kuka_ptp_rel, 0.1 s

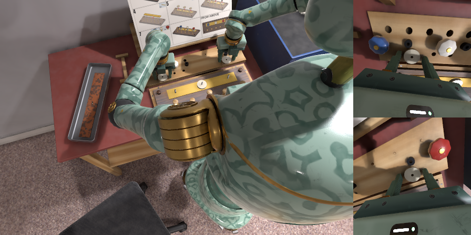R joints 92 6 -128 74 -98 62 -125, 490 -54 35, 0 0 -100, -10 -99 0, 54. L joints 40 34 -45 92 86 -118 71, 467 246 35, -1 1 -100, -10 -99 -1, 54. Torso joints 368. Base. Camera -84 284 865, 38 -6 -92, -22 -98 -3

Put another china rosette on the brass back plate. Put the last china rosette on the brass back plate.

R: PTP_REL {A1 -0.12, A2 0.07, A3 -0.06, A4 -0.01, A5 -0.07, A6 -0.12, A7 0.03}
L: PTP_REL {A1 -0.11, A2 -0.01, A3 0.01, A4 -0.07, A5 -0.18, A6 0.18, A7 -0.16}
